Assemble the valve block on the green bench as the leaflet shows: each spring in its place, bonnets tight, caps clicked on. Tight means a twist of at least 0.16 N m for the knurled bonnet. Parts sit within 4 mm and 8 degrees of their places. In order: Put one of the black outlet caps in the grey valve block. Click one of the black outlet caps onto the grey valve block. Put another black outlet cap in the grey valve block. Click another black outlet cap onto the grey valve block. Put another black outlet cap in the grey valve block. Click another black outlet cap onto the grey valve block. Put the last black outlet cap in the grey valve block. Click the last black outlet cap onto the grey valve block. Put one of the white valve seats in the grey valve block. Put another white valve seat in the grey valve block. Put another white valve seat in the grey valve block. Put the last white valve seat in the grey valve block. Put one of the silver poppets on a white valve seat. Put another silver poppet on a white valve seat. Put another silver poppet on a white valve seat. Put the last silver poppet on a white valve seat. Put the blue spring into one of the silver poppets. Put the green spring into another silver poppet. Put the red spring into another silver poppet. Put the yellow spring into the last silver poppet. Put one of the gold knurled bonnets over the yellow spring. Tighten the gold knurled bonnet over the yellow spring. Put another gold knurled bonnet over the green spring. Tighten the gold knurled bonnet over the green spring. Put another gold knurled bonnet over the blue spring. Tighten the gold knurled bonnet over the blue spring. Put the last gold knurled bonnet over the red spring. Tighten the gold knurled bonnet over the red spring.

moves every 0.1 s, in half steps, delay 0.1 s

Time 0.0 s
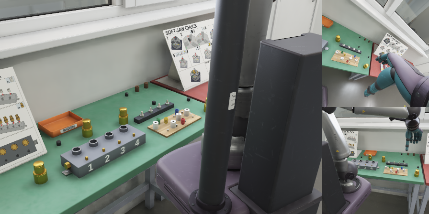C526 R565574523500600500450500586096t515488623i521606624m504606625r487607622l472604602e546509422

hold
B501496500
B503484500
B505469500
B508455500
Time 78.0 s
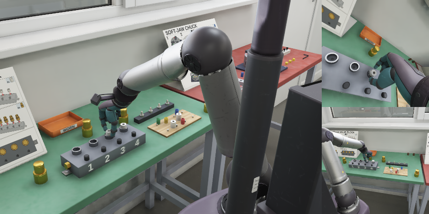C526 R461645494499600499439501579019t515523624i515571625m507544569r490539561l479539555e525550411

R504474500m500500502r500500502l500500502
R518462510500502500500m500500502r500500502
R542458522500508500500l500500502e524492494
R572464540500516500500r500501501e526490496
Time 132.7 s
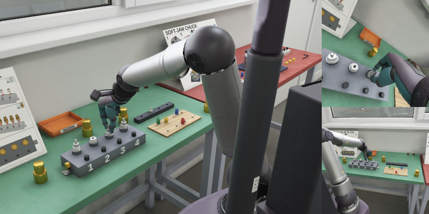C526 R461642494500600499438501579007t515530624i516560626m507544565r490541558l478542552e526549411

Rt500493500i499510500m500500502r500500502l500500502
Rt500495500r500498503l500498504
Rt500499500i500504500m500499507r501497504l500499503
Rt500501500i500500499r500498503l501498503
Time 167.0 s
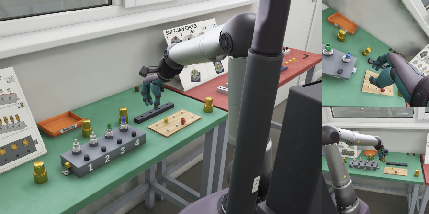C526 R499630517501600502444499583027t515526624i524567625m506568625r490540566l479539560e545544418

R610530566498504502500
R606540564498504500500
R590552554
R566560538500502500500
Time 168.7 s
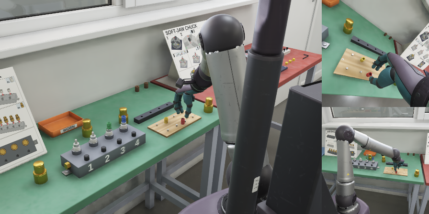C526 R526648534500600500447500585027t515526624i524567625m506568625r490540566l479539560e536549438

R502530498
hold
hold
hold
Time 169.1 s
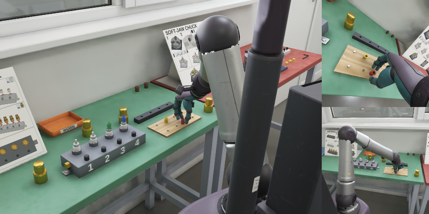C526 R526653534500600500447500585027t515526624i524567625m506568625r490540566l479539560e535550441

hold
R502500500t500505500i500495500m501495500
hold
Rt500505500i500495500m500495500
Rt500504500i500495500m500494500
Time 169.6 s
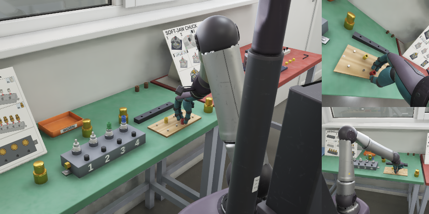C526 R526654534500600500447500585018t515530624i524563625m507564626r490540566l479539560e535550441

Rt500504500i500495500m500494500
Rt500505500i500495500m500494500
Rt500505500i500495500m500494500
Rt500502499i500499499m500499499
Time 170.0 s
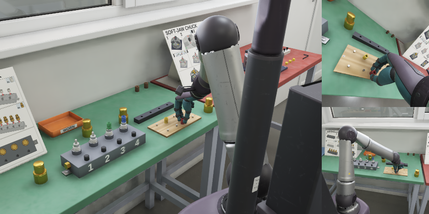C526 R526654534500600500447500585009t515534625i524558626m507558626r490540566l479539560e535550441

Rt500506498i499498499m499497498r500500498l500500499
Rr500500497l500500497
R500496498t500504498m500498499r500500497
R500490498t501504499r500500497l501500497
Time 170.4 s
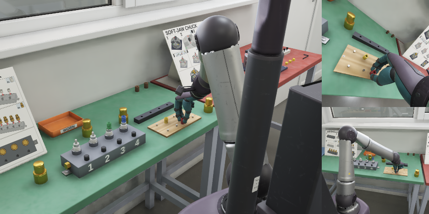C526 R526654534500600500447500585007t515535624i524558626m506557625r490540564l479539558e535550441

R500474500l501501498
R500450500r500501498
R490430492
R472418480
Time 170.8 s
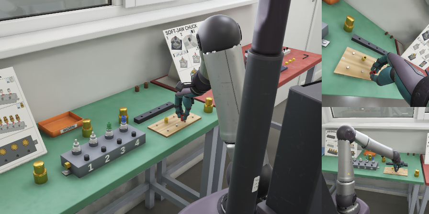C526 R526649534500600500447500585008t515535624i524558626m506557625r490541561l479540555e535549439

R446422462
R422432446
R406448434
R396460426500500502500e530488434
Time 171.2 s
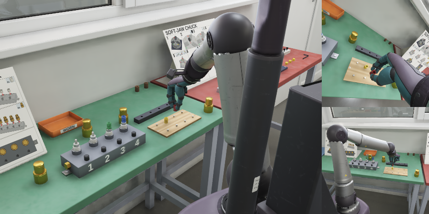C526 R516636527500600500447500585008t515535624i524558626m506557625r490541561l479540555e540546428

R392470424t500505499i499497499r500500499l500500499
R390476424
R390480424502500502500r500501499
R390484422t500505498r500501499
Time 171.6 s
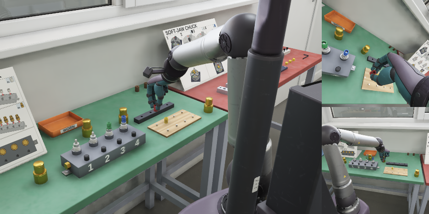C526 R498631514500600501447499585007t515535625i523558626m506557625r490541560l479540554e545544418

R390486422l500501499
R388488422e472506464
R388492422
R388494422502500502500
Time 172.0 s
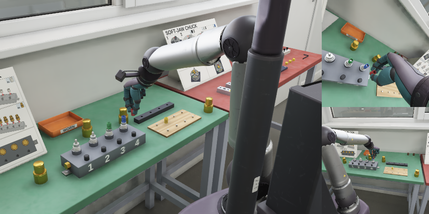C526 R479629501499600502447498585007t515535624i523558626m506557625r490542559l479541554e545544412

R390498422t500503499i500497499
R392498424l500499501
R402504430r500500501
R420512442t501504499
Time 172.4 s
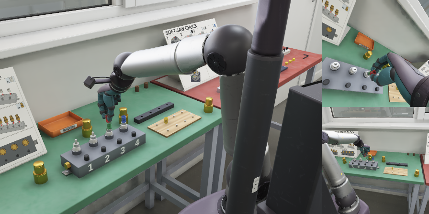C526 R459628488499600503447497585008t515534624i524557625m506557625r490542559l478540554e535547405

R446516460
R472514480
R490508494
R500504498
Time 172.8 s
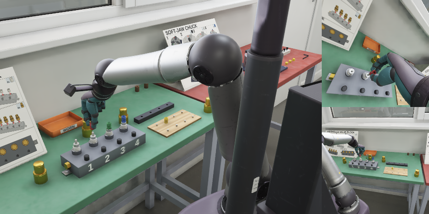C526 R450631482499600503447497585008t515534624i524557625m506557625r490542560l478540554e528550400

R502502500
hold
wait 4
R504502500500500502500
R506508500498500504500
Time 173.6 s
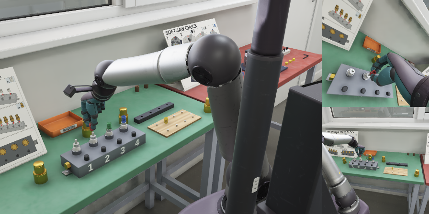C526 R450632482499600502447497585008t515534624i524557625m506557625r490542560l478540554e527551400

R506510500
R506510500
R504510500
R502512498
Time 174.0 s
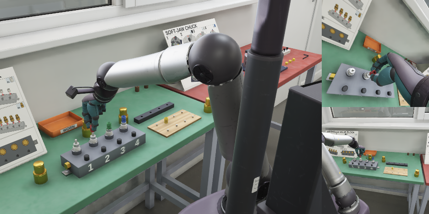C526 R450633482497600501447497585008t515534624i524557625m506557625r490542560l478540554e528550401

R502514498
R502514500
R504512500
R502508500
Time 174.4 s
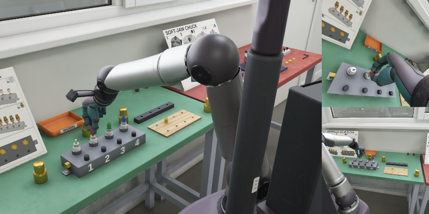C526 R450636481497600501447497585008t515534624i524557625m506557625r490542560l478540554e527551401

R502504500
hold
hold
hold
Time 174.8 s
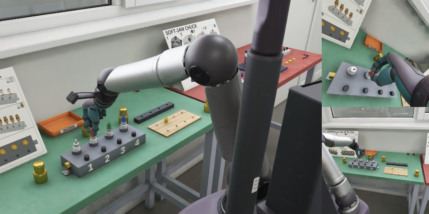C526 R450637482497600501447497585008t515534624i524557625m506557625r490542560l478540554e526551401

Rt500502500i500499500m500499500
Rt500501500i500499500m500499500
Rt500498500i500502500m500502500
Rt500496500i500504500m500505500
Rt500491500i500510500m500511500r500499501l500500501
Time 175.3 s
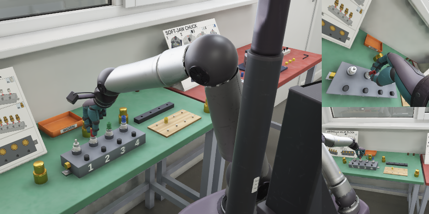C526 R450637482497600501447497585010t515533624i524558626m506558625r490542560l478540554e526551401

Rt500494500r500500502l500500502
Rm500505500r500500502l500500503
Rr500500502l500500502
Rr499500502l500500502
Rr499500502
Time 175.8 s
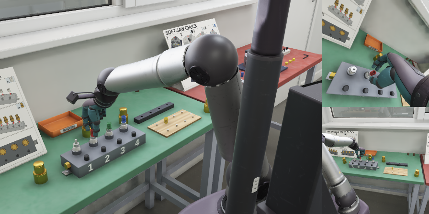C526 R450637482497600501447497585026t515526624i524568626m506568626r490541563l478540557e526551401

R504490500r500500502
R504474502l501500501
R518462514r500499501e520492500
R542460534r500499501l501499501
R568468556
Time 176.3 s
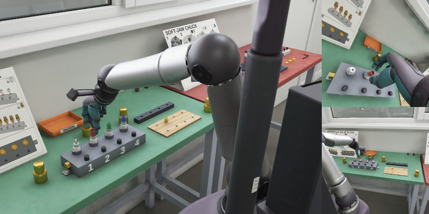C526 R451634482497600502447497585027t515526624i524568626m506568626r490541565l479540559e528550401

R588476576500498500500
R598484586500498498500
R602492590
R604498588500498498500
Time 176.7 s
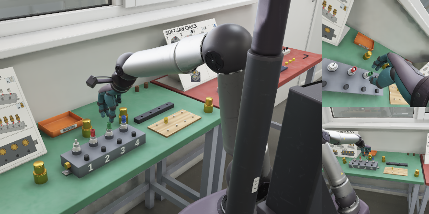C526 R464629494497600501446497584027t515526624i524568626m506568626r490540566l479539560e536547408

R604502588500496498500
R604504590
R604508590498496498500
R602514590
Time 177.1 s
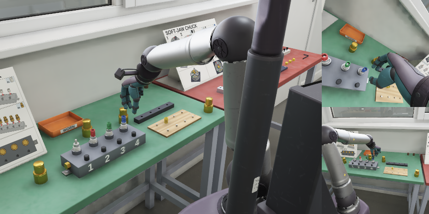C526 R481630509499600501445498583027t515526624i524568626m506568626r490540566l479539560e540545416

R602522588e476508554
R600530586500498498500
R598542582
R584552572
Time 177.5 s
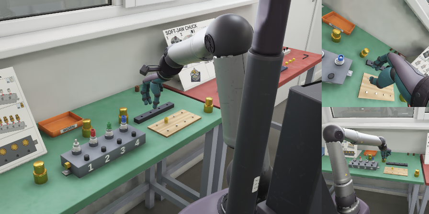C526 R498633524499600500444500583027t515526624i524568626m506568626r490540566l479539560e537546425

R562560552500498500500
R536554528
R518536512
R508518502
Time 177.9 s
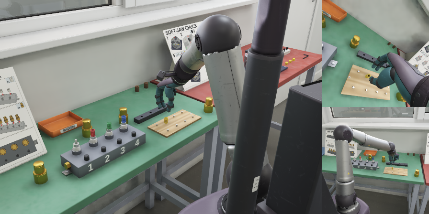C526 R510643535500600499443501582027t515526624i524568626m506568626r490540566l479539560e534549437

hold
R500502498
hold
hold
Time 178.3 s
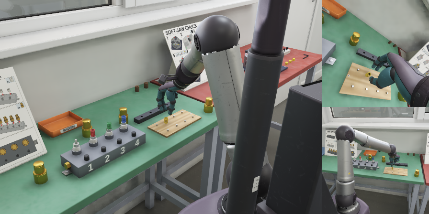C526 R510645535500600500443500582027t515526624i524568626m506568626r490540566l479539560e534550438

hold
R502510500
R502520500
R502532500
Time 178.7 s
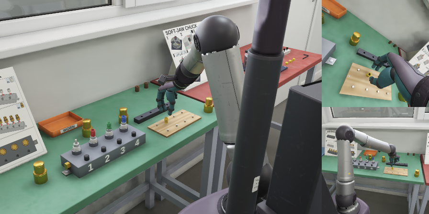C526 R510646535500600500443500582027t515526624i524568626m506568626r490540566l479539560e534550438

R502536498
R502534498
R502530498
hold
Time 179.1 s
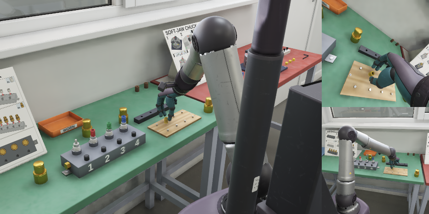C526 R510652535500600500443500582027t515526624i524568626m506568626r490540566l479539560e533551441

R502508500
Re492502498
hold
hold
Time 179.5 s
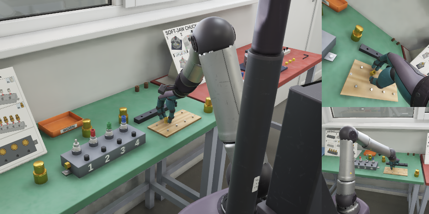C526 R510654535500600500443500582027t515526624i524568626m506568626r490540566l479539560e533551443

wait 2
Rt500505500i499494500m500494500
hold
Ri500494500m500494500
Rt500504500i500494500m500494500
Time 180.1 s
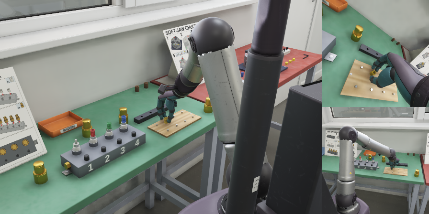C526 R510654535500600500443500582019t515530624i523563626m506563626r490540566l479539560e532552442

Rt500504500i500494499m500499499
Rt500504500i500493499
Rt500499500i500494500m500500499
Rt500503499i500499500m500497500
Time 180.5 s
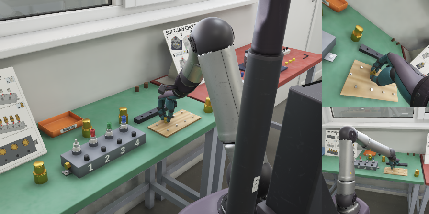C526 R510654535500600500443500582011t515533625i524557625m507561625r490540566l479539560e532552442

Rt501505498r500500498l500500498
Ri499500499m500496499r500500497l500500497
R502496498t500504499i499498499r500500497
R500490500r500500497l500501498
